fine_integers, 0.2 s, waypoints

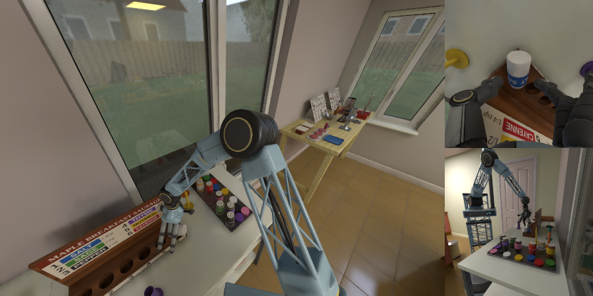R 398 542 123, -4 10 -99, -100 -8 3, 63, tips 0 -45 176, 30 124 157, 0 42 178, -30 124 157. Base. Camera 27 219 929, 81 14 -57, 17 -99 0
39821,54201,12348,-22660,21021,1522,6312,0,-4455,17578,3034,12436,15686,0,4187,17777,-3034,12427,15736,0,0,0

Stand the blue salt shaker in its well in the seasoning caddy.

39827,54209,11990,-22654,21031,1521,6389,0,-4501,17583,3034,12465,15660,0,4226,17782,-3034,12427,15730,25,0,0
